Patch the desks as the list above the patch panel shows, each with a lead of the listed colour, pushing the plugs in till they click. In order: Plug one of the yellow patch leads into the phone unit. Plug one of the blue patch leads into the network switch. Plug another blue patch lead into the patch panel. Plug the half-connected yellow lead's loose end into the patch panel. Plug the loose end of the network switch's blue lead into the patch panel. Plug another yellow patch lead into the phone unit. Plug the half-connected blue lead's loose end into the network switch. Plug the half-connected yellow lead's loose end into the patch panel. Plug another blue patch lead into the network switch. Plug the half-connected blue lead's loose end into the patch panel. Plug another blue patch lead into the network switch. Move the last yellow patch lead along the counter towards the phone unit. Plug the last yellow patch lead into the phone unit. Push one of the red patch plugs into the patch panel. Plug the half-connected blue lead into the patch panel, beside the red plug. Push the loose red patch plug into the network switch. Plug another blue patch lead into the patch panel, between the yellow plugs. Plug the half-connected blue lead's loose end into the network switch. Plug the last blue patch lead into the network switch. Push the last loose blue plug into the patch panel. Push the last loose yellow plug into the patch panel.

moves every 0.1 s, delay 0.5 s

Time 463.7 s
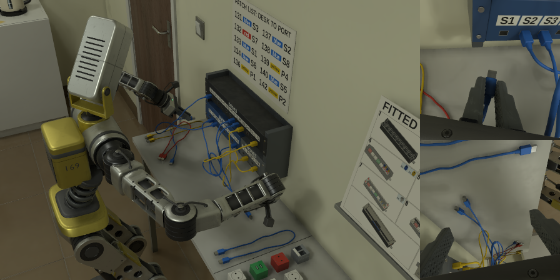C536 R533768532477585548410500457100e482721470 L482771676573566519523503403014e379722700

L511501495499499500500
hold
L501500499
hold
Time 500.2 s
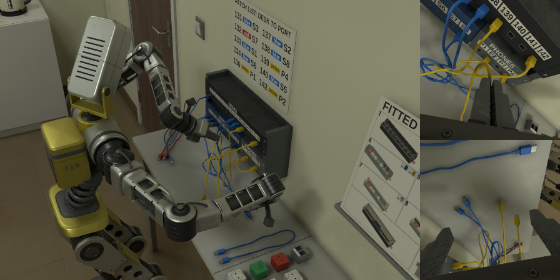C536 R533768532477585548410500457100e482721470 L508739590568564535568462437003e446681635

hold
hold
hold
hold
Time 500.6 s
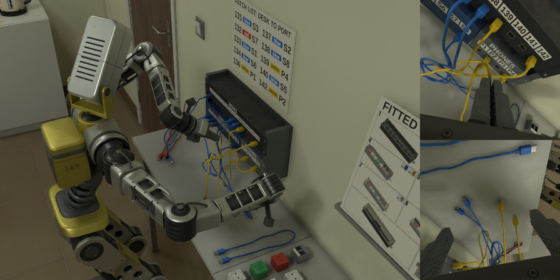C536 R533768532477585548410500457100e482721470 L508739590568564535568462437003e446681635

hold
hold
hold
L497505504501500501500
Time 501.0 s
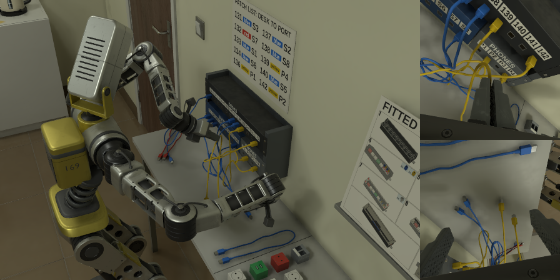C536 R533768532477585548410500457100e482721470 L508739590568564535568462437003e446681635

L493511509502500502500
L488517515503499504500
L484521519503499505500
L481525521504499507500
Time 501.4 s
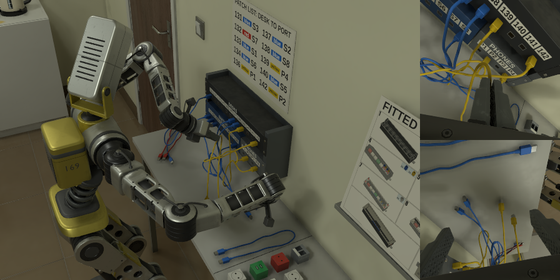C536 R533768532477585548410500457100e482721470 L508739590568564535568462437003e446681635

L480527523505499507500
L479528523505499507500
L479528524505499507500e500504509
L479528524505499508500
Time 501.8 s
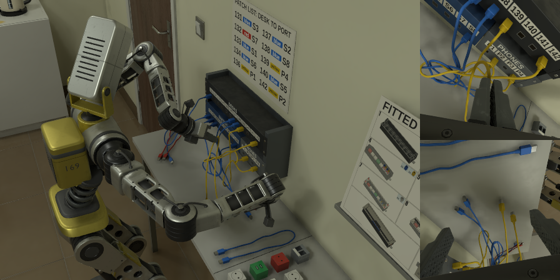C536 R533768532477585548410500457100e482721470 L505743593566565537569466436003e446682637

L480528523504499508500
L481528521503498507500
L482527519502497507500
L485526515500496507500
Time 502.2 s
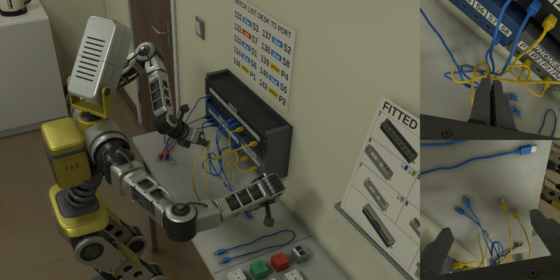C536 R533768532477585548410500457100e482721470 L495756604559569543573478435003e446685643

L488526512498495506500
L491526509496494506500
L492525508494493506500
L492525507494493505500e502513509
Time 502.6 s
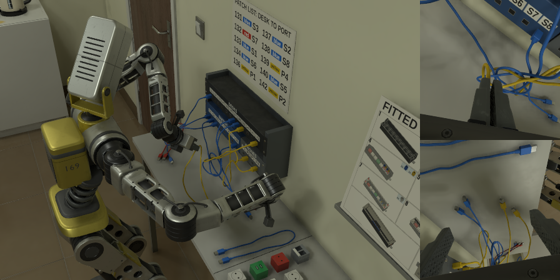C536 R533768532477585548410500457100e482721470 L487767613551572547575489435003e447687646

L493525506494493505500
L493525505493493505500
L493525506493493504500
L493524506493493504500
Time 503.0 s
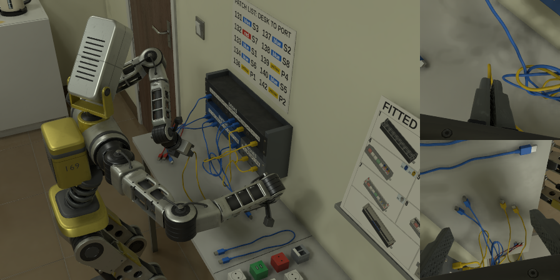C536 R533768532477585548410500457100e482721470 L482778618540578549581495441003e449694649

L493524506493493504500
L493525506493493504500
L493525506493493504500
L493523505494493504500
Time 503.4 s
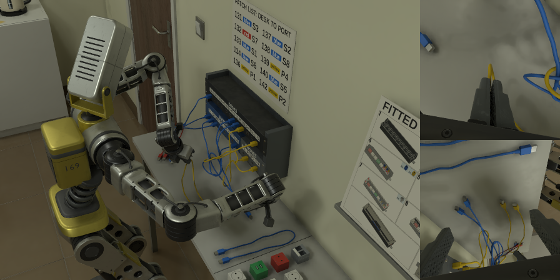C536 R533768532477585548410500457100e482721470 L479789621529585544587496451003e449701654

L494520504494494503500
L496516503495495502500e495518511
L497511502497496501500e495517510
Re500499500 L498506501e496510507
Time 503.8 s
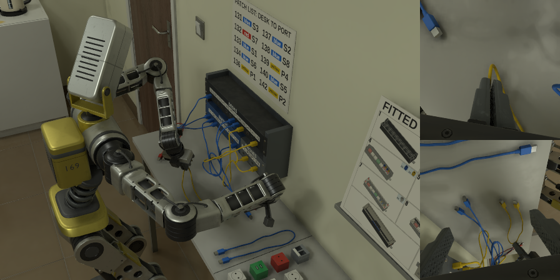C536 R533768532477585548410500457100e482721470 L475800624519591538592497461003e449708659

L499502501499500500500e498504503
L500500500
hold
hold
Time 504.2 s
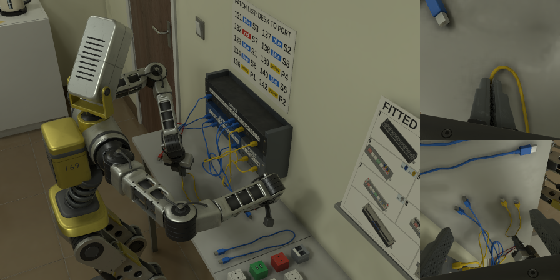C536 R533768532477585548410500457100e482721470 L473809625512594531595498470003e447716664

hold
hold
R496504504496499498460 L500500500500500500518
R492509510491499496460 L500499500
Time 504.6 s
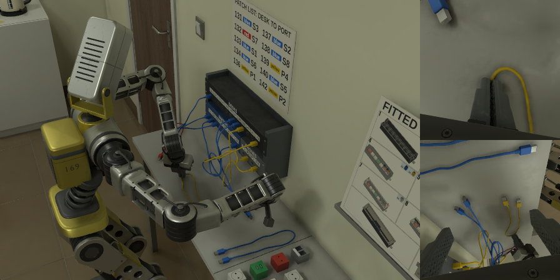C536 R533769532477585548410500457100e482721470 L472810626511595530596498471003e446719666

R488513516486498493460 L500495500
R484516519481497491467 L500489500
R481519522478497489500 L499480501
R480521524477497488500 L497472502499499501507
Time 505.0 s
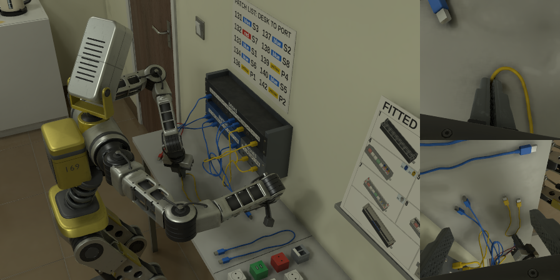C536 R533768532477585548410500457100e482721470 L473810626511595530596498471003e446719666

R480520525477497488500e526498528 L492466506497497501500
R480519524477497488500e530497536 L486463509495496501500
R480518524477497487500 L479464514493494502500
R480518525477497486500 L473466518491492503500
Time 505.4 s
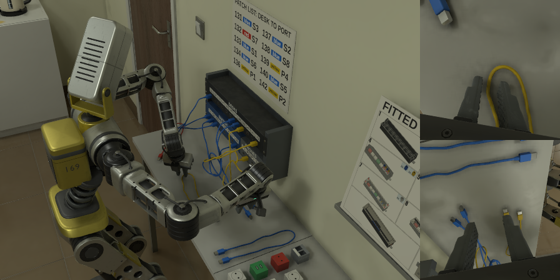C536 R527775539487596525411500454028e486721473 L472807626511595530596498471021e445715667

R480518525477497486500 L470466520489490503500
R480517525477497486500 L468467521488490503500
R481516524478497487500 L469471524488490502500
R482517523480497488500e507510573 L471477528488490502500e432499529
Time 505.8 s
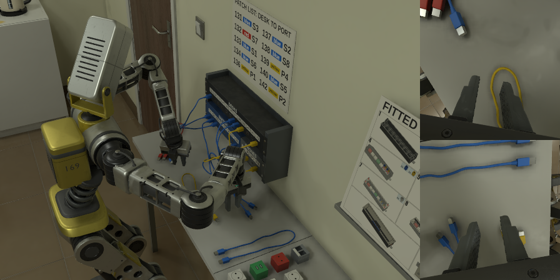C536 R519782548502600495413499450028e494721483 L469794628509596526597498474028e440708673

R485518519485498489500e500506564 L473484533488490502500
R490518514489498491500e496509547 L475489537488490501500
R494517509493499496500 L476494541488490500500
R497513504497499499500 L479497543488490500500
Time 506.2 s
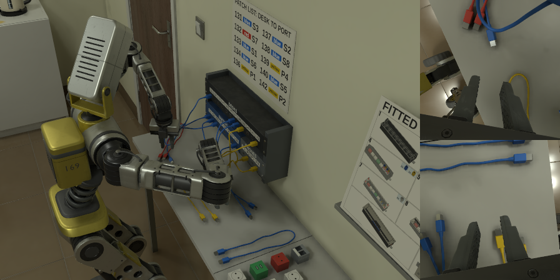C536 R510790559524589462416500446028e506724510 L457779636503599512599498488028e419702688

R499508501 L485498544488490500500
L492498544488490499540
L501499545489490498540
L510499545489490498540
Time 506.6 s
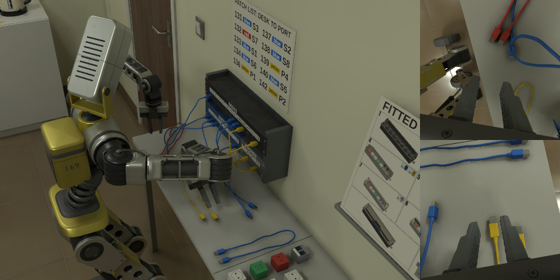C536 R504799567540572443418500443028e506730539 L443771652502600491600499505028e380708699

L517499545489490498532
L521499545489490497500
L522499543490491496500
L520499538491492496500
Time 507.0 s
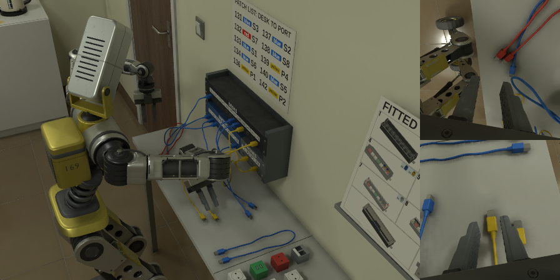C536 R503802568540571442418500443028e506731540 L438770669505597475598499518040e364715698

L516499530493493497500
L511499522495495498500
L506500511498497499500e509495501
L502500503e502496500
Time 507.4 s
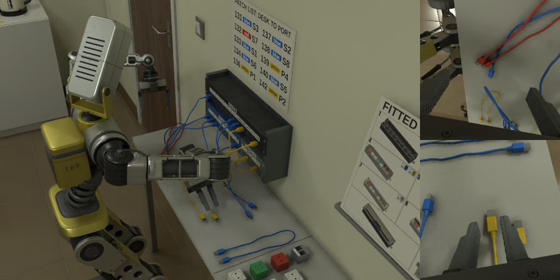C536 R503802568540571442418500443028e506731540 L444769688514591460595500533100e365716698

hold
hold
R501506498499503500500
R503513496499505499500
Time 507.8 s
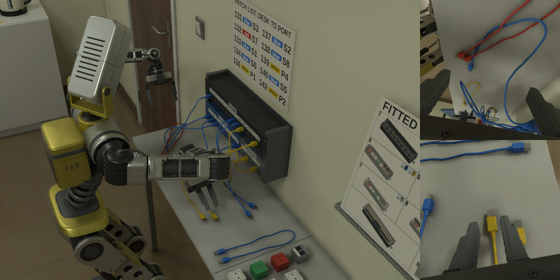C536 R503801568540571442418500443028e506731540 L451769702522585452591500542100e373715699

R504517495500504499500
R503517496500503500500
R502514497
R501509498
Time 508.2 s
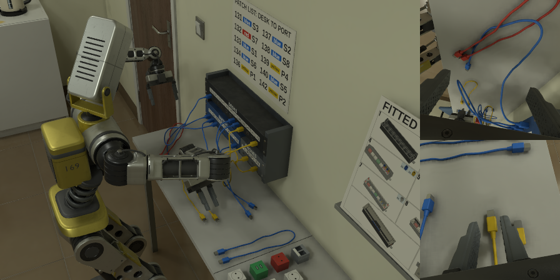C536 R503801568540571442418500443028e506731540 L451769703523585452590500543100e373714699

R501505499
hold
R500500500
R500500500500500500472
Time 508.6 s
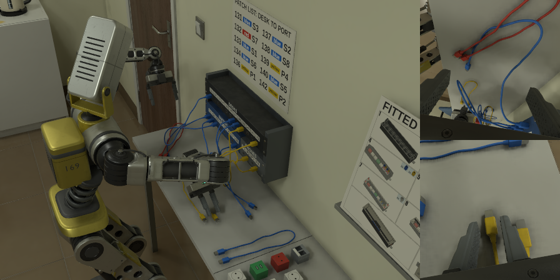C536 R505809566537570439414500448028e505736540 L451769703523585452590500543100e373714699

hold
hold
hold
hold
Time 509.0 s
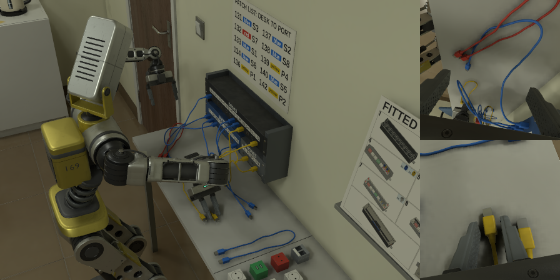C536 R505810566537570439414500448028e505736540 L451769703523585452590500543100e373714699

hold
R500494502500495500500
R500487505500489500500
R500479507500483500500
R500473509500479500500
R498466511500475500500
